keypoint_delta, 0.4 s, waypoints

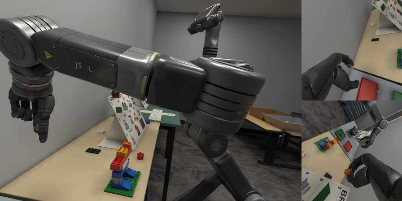R -151 102 697, -37 93 3, -5 1 -100, 10, tips 15 32 124, 23 57 125, 6 58 125, -10 42 56, -22 41 51. L -247 158 348, 0 100 0, 62 0 -79, 49, tips 15 -15 124, 23 -79 125, 6 -78 125, -10 -40 66, -21 -39 60. Base. Camera 390, 2 16 99, 100 -10 0

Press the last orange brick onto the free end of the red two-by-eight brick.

R539573358502501495501501515t502521492i498489495m499490495r500500500l501500501 L500500500498500503503500496t500500500i500499500m500500500r500500499l500501499 B500500500
